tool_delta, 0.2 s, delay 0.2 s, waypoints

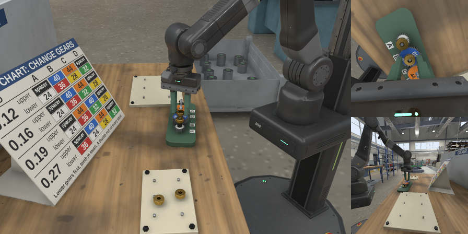R 18 457 827, 0 100 0, -93 0 37, 29. Camera 529, 0 50 86, 100 0 0

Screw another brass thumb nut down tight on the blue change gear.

R500500496500500391500
